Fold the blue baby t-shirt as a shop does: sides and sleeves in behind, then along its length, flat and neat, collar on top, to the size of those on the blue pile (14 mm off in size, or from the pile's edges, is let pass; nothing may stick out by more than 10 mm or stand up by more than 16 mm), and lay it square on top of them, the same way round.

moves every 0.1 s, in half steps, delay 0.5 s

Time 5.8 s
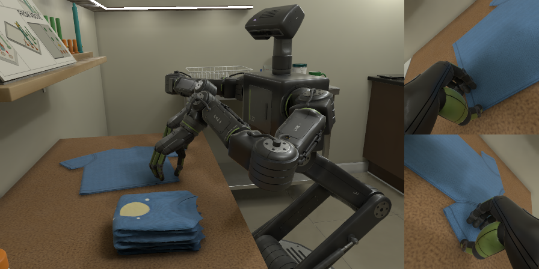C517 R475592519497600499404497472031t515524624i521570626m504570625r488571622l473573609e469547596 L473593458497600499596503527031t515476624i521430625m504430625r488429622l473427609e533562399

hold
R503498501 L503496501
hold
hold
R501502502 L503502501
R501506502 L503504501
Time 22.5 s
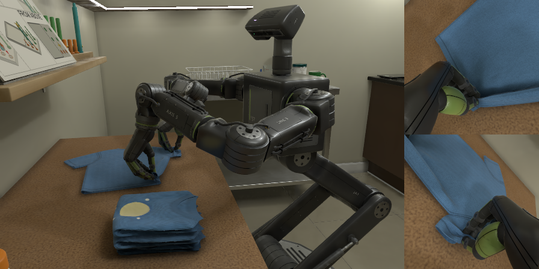C517 R468593514499600500404499472000t515530623i521544623m505545623r488547622l473549609e468548593 L460590455540591511588458525000t512460624i521452625m502451625r488453622l472451609e519557409

hold
R501502502
R498496501502500499500t504532486
R498490501501500497500
R497484499500500496500
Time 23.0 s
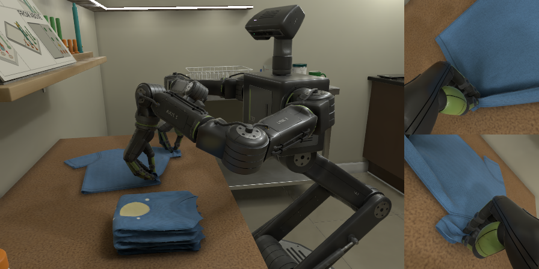C517 R468593514499600499404499472000t515531623i520545624m503544624r488547622l473549609e468548593 L460590455540591511587458524000t512460624i521452625m502451625r488453622l472451609e519557409

R497480499
R497480499501500497500
R495482498502500495500
R492482497502500495500
R490480498502500495500
R488482497502500495500
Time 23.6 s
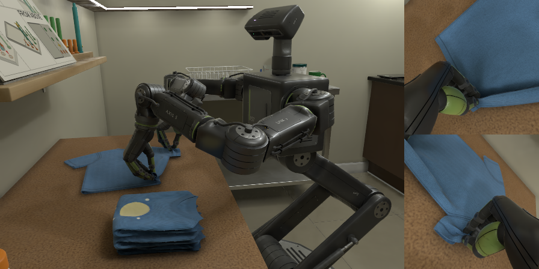C517 R467590513501600500404501473000t515531623i520545624m503544624r488547622l473549609e468546594 L460590455540591511587458524000t512460624i521452625m502451625r488453622l472451609e519557409

R488482497502500495500
R487482495502500495500
R485484496502500495500
R482486495501500493500
R480486496501500493500
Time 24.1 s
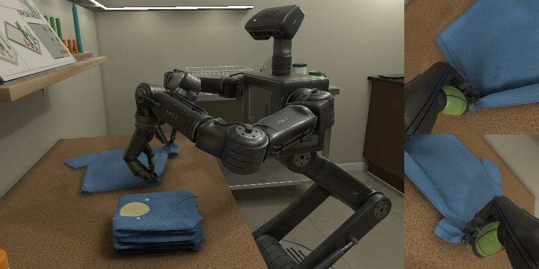C517 R464586513507600502404507473000t515531623i520545624m503544624r488547622l473549609e468544593 L460590455540591511587458525000t512460624i521452625m502451625r488453622l472451609e519557409

R480486496502500495500
R480488494502500495500
R477490493501500493500
R477492493501500493500
R478494495502500495500
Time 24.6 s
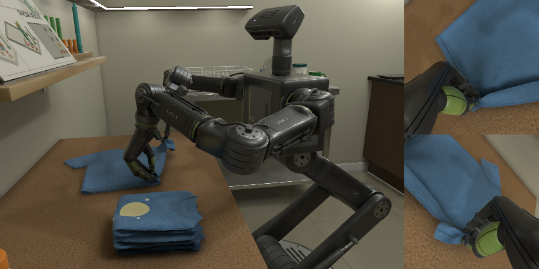C517 R459582512513599504405513473000t515531623i520545624m503544624r488547622l473549609e468542592 L460590455540591511587458525000t512460624i521452625m502451625r488453622l472451609e519557409

R483496497501500497500
hold
hold
R503498501500500500500
hold
